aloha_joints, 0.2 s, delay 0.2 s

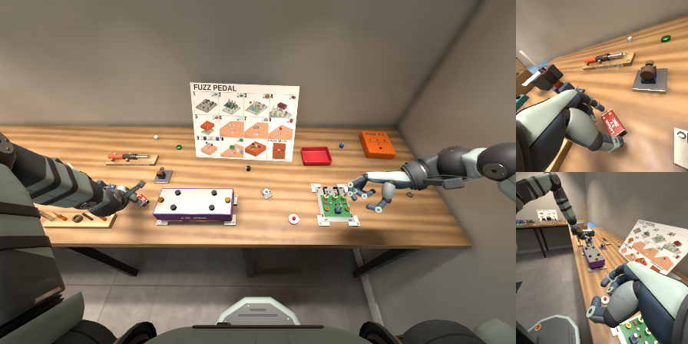R joints 136 80 48 110 50 -56 -69, 357 -241 231, -55 50 -67, 68 74 0, 12, tips 14 22 90, 14 57 92, 5 36 62, -8 34 55. L joints 125 31 -14 107 1 27 25, 497 432 27, 25 -22 -94, -61 -80 2, 35, tips 12 -7 105, 13 -72 106, 5 -37 62, -8 -34 55. Torso joints 740. Base. Head 0 52. Camera 130 0 646, 62 0 -79, 0 -100 0
[2.180, 0.534, -0.245, 1.866, 0.010, 0.472, 0.432, 0.43, 0.012, -0.007, 0.105, 0.013, -0.072, 0.106, 0.005, -0.037, 0.062, -0.008, -0.034, 0.055, 2.365, 1.392, 0.842, 1.929, 0.870, -0.969, -1.199, 0.14, 0.014, 0.022, 0.090, 0.014, 0.057, 0.092, 0.005, 0.036, 0.062, -0.008, 0.034, 0.055, 0.740, 0.000, 0.000, 0.000, 0.000, 0.900]

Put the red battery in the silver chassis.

[2.148, 0.535, -0.229, 1.849, 0.011, 0.485, 0.439, 0.43, 0.013, -0.008, 0.105, 0.013, -0.072, 0.106, 0.005, -0.037, 0.063, -0.008, -0.034, 0.056, 2.366, 1.393, 0.842, 1.929, 0.870, -0.969, -1.198, 0.15, 0.013, 0.023, 0.090, 0.014, 0.057, 0.092, 0.005, 0.037, 0.062, -0.008, 0.034, 0.055, 0.740, 0.000, 0.000, 0.000, -0.002, 0.899]
